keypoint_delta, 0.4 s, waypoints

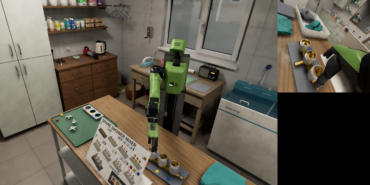R 123 806 840, 0 100 0, -4 0 -100, 94, tips 15 -8 124, 24 101 126, 6 101 125, -10 40 66. Base. Camera 1775, 2 47 88, 100 -3 0

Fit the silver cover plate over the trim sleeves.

R502499500500500505499500496t500500500i500500500m500500500r500500500 B480499552
